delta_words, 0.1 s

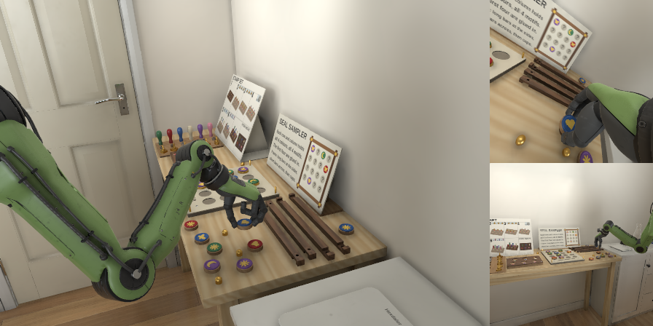R -32 490 795, 0 100 0, 98 0 19, 32, tips 14 20 125, 24 67 126, 6 68 125, -10 43 56. Base. Camera 561, -3 39 92, 100 7 0

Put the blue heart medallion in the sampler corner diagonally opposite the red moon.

R right 1 away 5 ccw 1 close 15t502517497i499492498m500493498r500500500
